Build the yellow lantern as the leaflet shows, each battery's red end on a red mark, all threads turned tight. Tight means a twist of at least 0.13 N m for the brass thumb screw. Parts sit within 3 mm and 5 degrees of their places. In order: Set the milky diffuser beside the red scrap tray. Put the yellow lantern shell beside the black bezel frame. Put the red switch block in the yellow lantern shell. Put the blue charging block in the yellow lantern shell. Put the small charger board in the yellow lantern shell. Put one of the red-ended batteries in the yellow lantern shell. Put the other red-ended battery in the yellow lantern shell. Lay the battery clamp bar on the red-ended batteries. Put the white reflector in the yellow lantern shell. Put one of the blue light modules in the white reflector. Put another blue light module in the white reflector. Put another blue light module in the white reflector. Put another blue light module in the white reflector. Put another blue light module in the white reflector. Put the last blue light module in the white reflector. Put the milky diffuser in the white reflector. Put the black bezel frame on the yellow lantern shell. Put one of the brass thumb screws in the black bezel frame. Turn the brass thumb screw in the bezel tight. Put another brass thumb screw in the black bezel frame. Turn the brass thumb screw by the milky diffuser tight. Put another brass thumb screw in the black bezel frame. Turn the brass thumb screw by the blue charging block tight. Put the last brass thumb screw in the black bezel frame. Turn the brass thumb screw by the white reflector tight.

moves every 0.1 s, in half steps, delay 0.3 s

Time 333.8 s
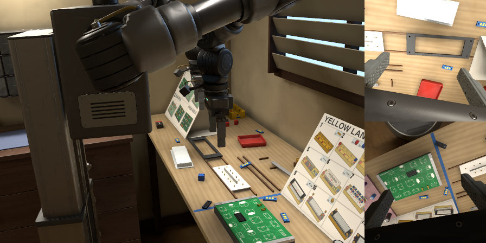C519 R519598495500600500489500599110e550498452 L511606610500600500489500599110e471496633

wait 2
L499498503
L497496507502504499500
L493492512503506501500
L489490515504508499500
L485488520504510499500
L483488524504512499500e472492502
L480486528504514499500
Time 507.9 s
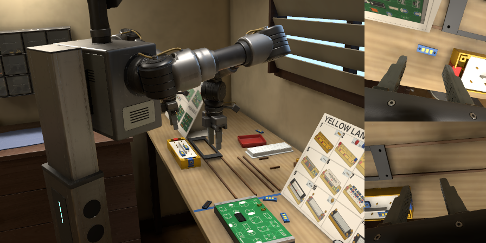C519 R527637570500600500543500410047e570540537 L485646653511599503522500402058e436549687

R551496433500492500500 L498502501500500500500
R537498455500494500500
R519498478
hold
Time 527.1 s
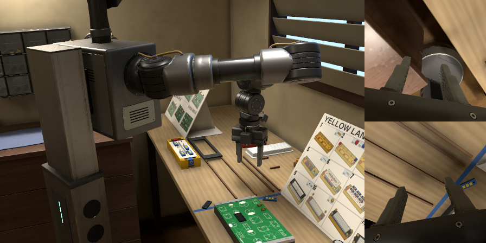C519 R551640536500600501588500452061e573546486 L442637660500600500581500442047e400543696

R525548451499484498500
R512544479499492498500
R502528496
R500512500
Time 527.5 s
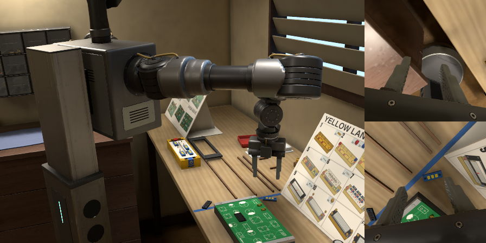C519 R561645515500600501596500473061e564552460 L441636660500600500581500442047e400543696

hold
hold
R498518501
R498536501
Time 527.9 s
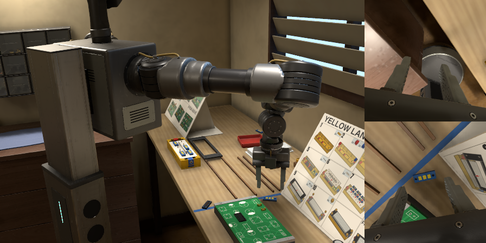C519 R562650514500600500597500475061e564553460 L442637661500600500581500442047e400543696

R498550501e505526514
R500550500
R500540500500500500500
R500526500
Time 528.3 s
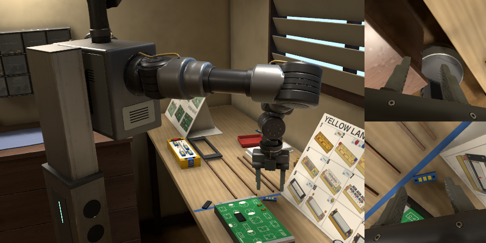C519 R562653514500600500597500475061e565554461 L442637660500600500581500442047e400543696

hold
hold
R500500500
hold
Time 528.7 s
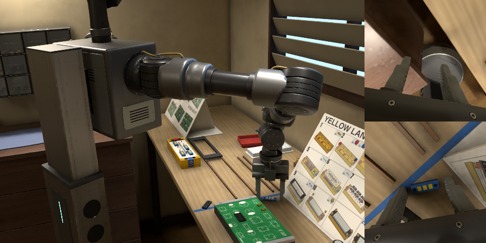C519 R562661514500600500597500475061e566558463 L442637660500600500581500442047e400543696

hold
R500500500500500500460
R500500500500500500460
R500500500500500500460
R500500500500500500460
R500500500500500500460
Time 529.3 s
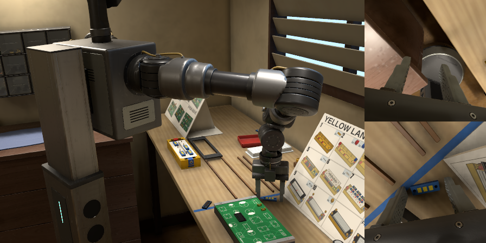C519 R562661514500600500597500475059e566558463 L442637660500600500581500442047e400543696

R500500500500500500490
R500500500500500500490
R500500500500500500490
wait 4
R500474500
R498446501
R498416504
R491408511500502500500
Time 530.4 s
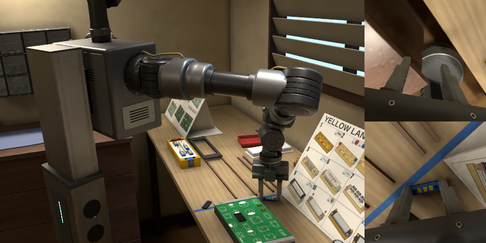C519 R562661514500600500597500475043e566558463 L442637660500600500581500442047e400543696

R477416540498512501500
R459438572498520501500
R446466602498528501500e553468624
R439486617498532501500
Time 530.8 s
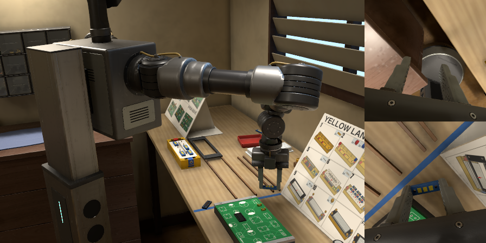C519 R561646516501600501597500474043e564553461 L441636660500600500581500442047e400543696

R434496620498534501500
R430500621501534502500
R429500619503534501500e515492667
R428500617503534501500
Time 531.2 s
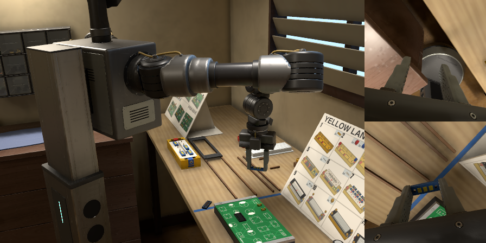C519 R552640534501600499590499457043e574548487 L442637660500600500581500442047e400542696

R425498614500536500500e483476674
R419498611501536502500e469474667
R415498606500534500500e459480659
R410500603501534502500e448494647
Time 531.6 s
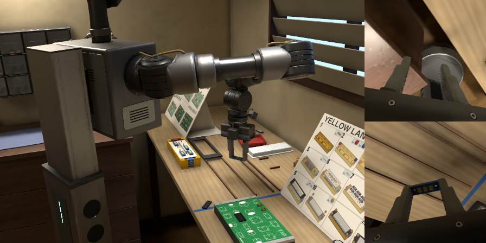C519 R540640553500600500580500441043e575547511 L442637660500600500581500442047e400543696

R408500599500534500500
R404500597501534502500
R399498593500534500500
R398500592500534500500
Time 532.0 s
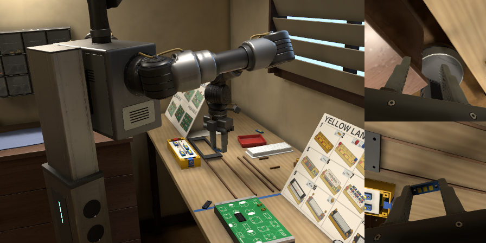C519 R523640576500600500563500422043e565544548 L442637661500600500581500442047e400543696

R397500590500534500500
R401502589501534502500e411510593
R415516578503530501500e421516576
R433532561503524501500
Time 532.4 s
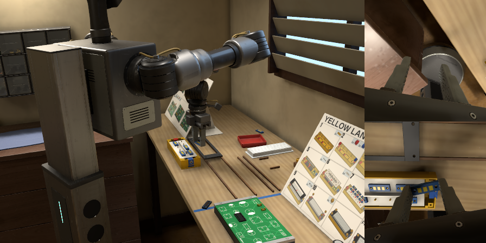C519 R506640591500600499547499412043e554545566 L442637660500600500581500442047e400543696

R460544534
R484542516500506500500
R499528503
hold
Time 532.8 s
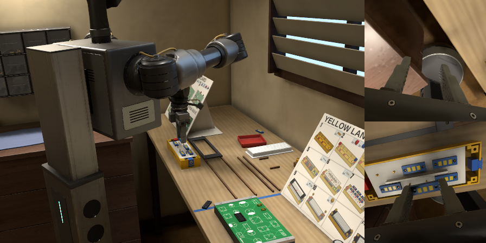C519 R489644607500600500527500404043e537550582 L441637661500600500581500442047e400543696

hold
hold
hold
R500502500
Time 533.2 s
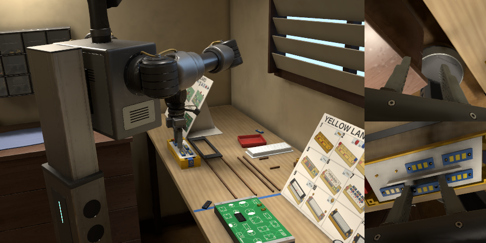C519 R488648608500600500526500403043e536553583 L442637660500600500581500442047e400543696

R500504500500498500500
R500508500
R500508500
R500506500
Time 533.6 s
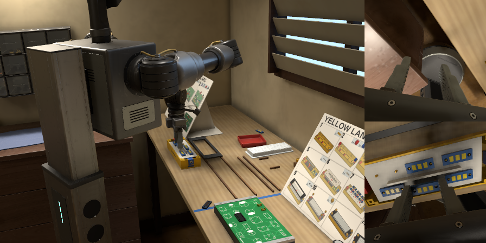C519 R488649608500600500526500404043e536553583 L442637660500600500581500442047e400543696

R500504500
R500504500
hold
R500502500
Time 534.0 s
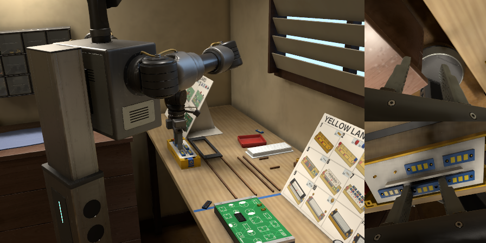C519 R488650608500600500527500404043e536554583 L442637660500600500581500442047e400543696

R500502500
R500506500
R502508499
R502510499
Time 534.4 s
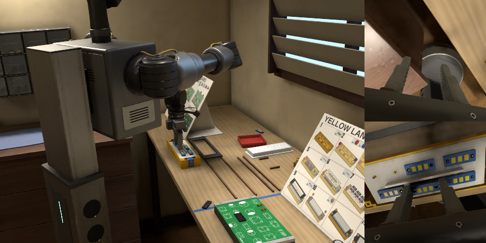C519 R488651608500600500527500404043e536555583 L442637660500600500581500442047e400543696

R500510500
hold
R500500500
hold
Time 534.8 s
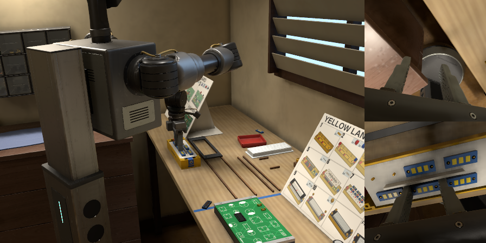C519 R488652608500600500527500404043e536556583 L442637660500600500581500442047e400543696

hold
hold
hold
hold
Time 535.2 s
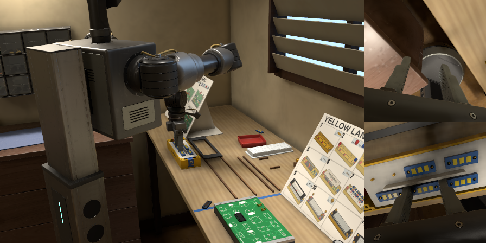C519 R488652609500600500527500404043e536556583 L442637660500600500581500442047e400543696

R499500498500500500510
R499500498500500500504
hold
hold
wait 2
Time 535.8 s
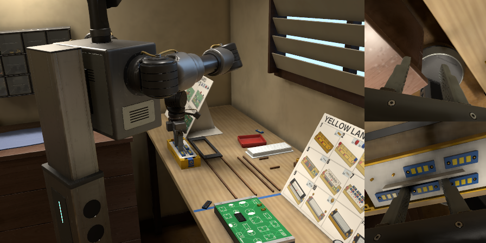C519 R488652608500600500527500404047e536556583 L442637660500600500581500442047e400543696

R500470500
R500444500
R500430500
R499444498e501444497
R500466500e499458498
R502486499500500500500
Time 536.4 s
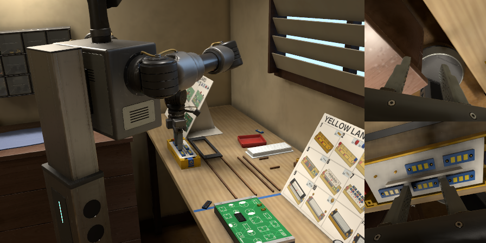C519 R488646608500600500527500404047e537550583 L442637661500600500581500442047e400543696

R500498500
hold
hold
hold
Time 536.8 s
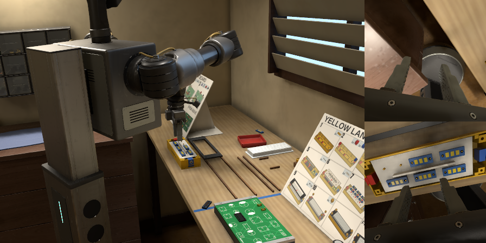C519 R488640608500600500527500404047e536545582 L441637660500600500581500442047e400543696

B501500502
B502500505
B504500508
B505500510
B506500512
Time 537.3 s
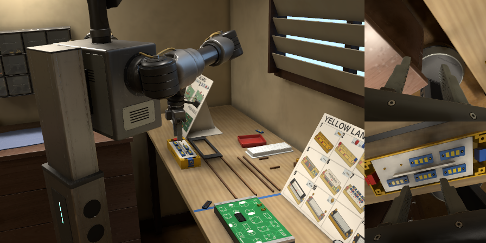C519 R488640609500600500527500404047e536545583 L441636661500600500581500442047e400543696

B507500514
B508500516
B508500517
B508500517
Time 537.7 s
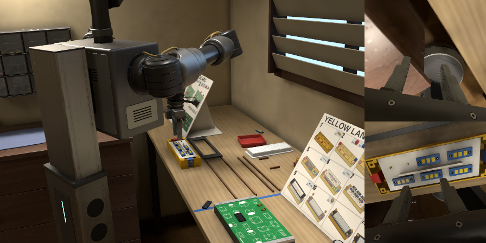C519 R487640613500600500531500405047e537545589 L439637663500600500583500445047e396543697

B509500518
B509500518
B509500517
B508500516
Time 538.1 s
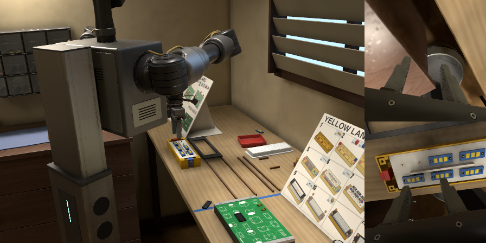C519 R486640618500600500535500406047e537545597 L435637666500600500586500449047e391543698

B508500515
B507500514
B506500513
B504500510
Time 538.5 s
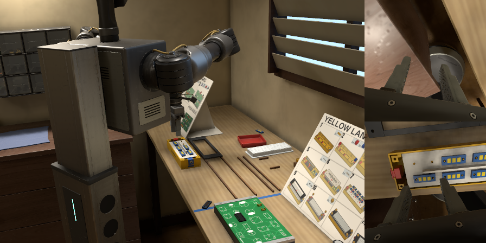C519 R485640623500600500540500408047e537545604 L432637669500600500588500453047e386543698

B503500508
B502500505
hold
hold
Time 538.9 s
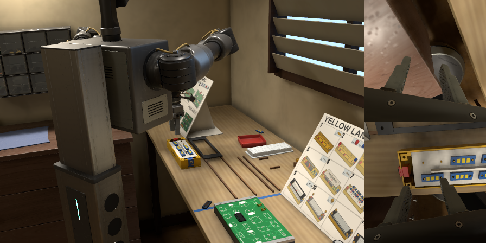C519 R484640626500600500542500409047e536545609 L430637670500600500590500456047e383543699

hold
hold
hold
hold
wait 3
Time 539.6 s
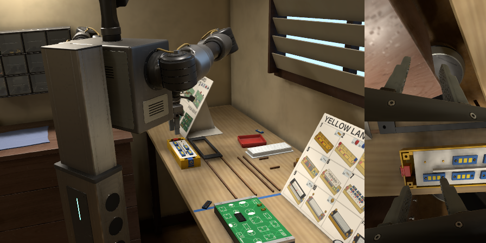C519 R484640627500600500543500410047e536545610 L429637670500600500590500456047e382543699

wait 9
R517500503502514499500
R537500508502530496503
R563500515504552495500
R580500518505566494504e544490475
R591500520508576494500e547486470
R594498520510578493500
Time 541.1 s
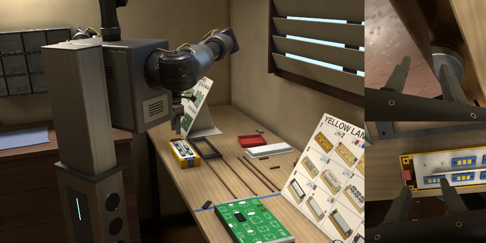C519 R487640627501600501536500407047e538545609 L429637670500600500590500456047e382543699

R594500520510578493500
R595498522511578495504
R595500525512578497500e537488470
R595500525514576495500e531482474
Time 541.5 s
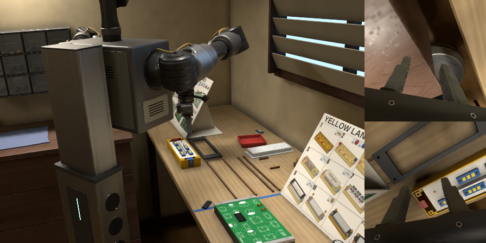C519 R502640631506600504491504401051e546544603 L429637670500600500590500456047e382543699

R593498526514578495500e526486477
R591498527515576497503e531500474
R591500530518576498500
R593500533519576499500
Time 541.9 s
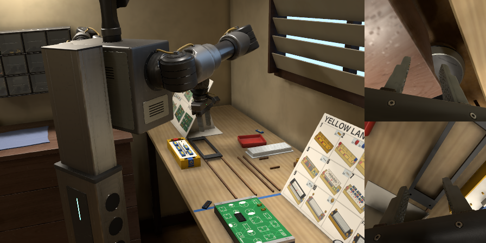C519 R522640636512599507439513422055e555542597 L429636670500600500590500456047e382542699

R591498534519576499500
R591498537519576499500
R588498539522576500500
R587500545524574500503e508518494
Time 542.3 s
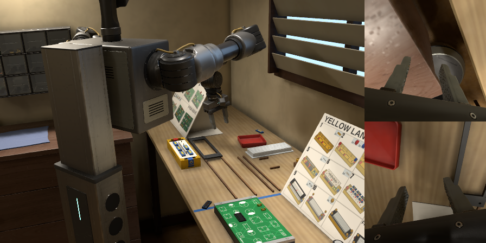C519 R537640641517598510412520457058e559544593 L429637670500600500590500456047e382543699

R586500548524574500500e503516498
R584498552524572500500e496520505
R583498554526572502500e491522511
R581498558527572504500
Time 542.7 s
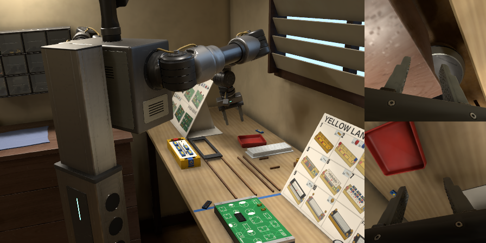C519 R556640650523596514403522513061e562548590 L429637670500600500590500456047e382543699

R580502559527570504500
R576508557527568504500
R569522552526560502500
R557536544524550503500
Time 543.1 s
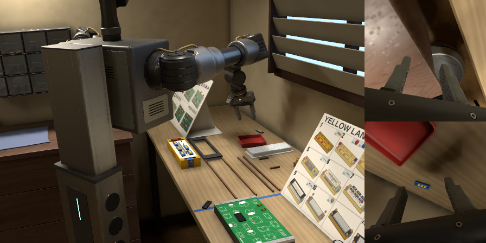C519 R572640660529594516420514559061e560553593 L429637670500600500590500456047e382543699

R534544528516530501500
R515542514507514500500
R502528506
hold
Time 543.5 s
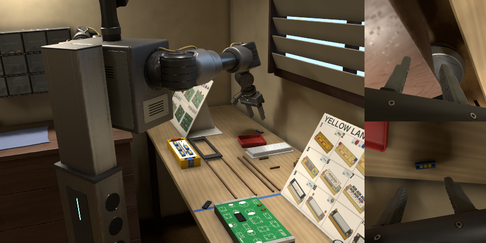C519 R583643668533593519445503583061e555559598 L429637670500600500590500456047e382543699

hold
hold
R500518500500502500500
R499536498
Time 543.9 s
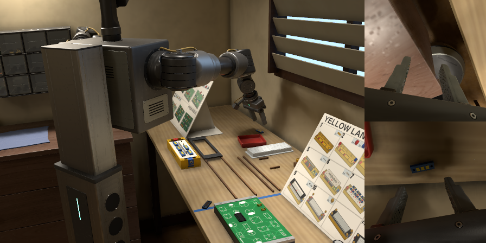C519 R585649670534592519450500587061e551564600 L429637670500600500590500456047e382543699

R499552498
R502548499
R500540500
R500524500
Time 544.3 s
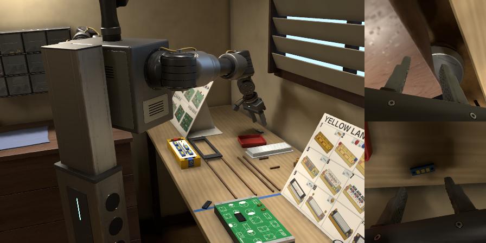C519 R585652670534592519451500587061e550567600 L429637670500600500590500456047e382543699

R499512498
hold
hold
hold
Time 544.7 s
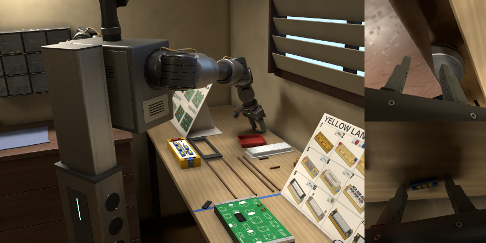C519 R585660670534592519451500587061e546573602 L429637670500600500590500456047e382543699

R500500500500500500460
R500500500500500500460
R500500500500500500460
R500500500500500500460
R500500500500500500490
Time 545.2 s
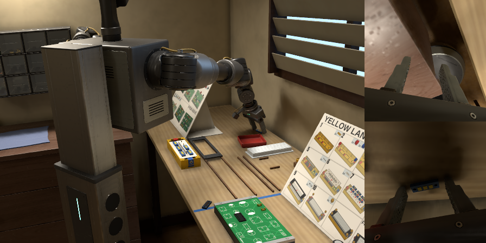C519 R585660669534592519451500587060e546573602 L429637670500600500590500456047e382543699

R500500500500500500490
R500500500500500500490
hold
hold
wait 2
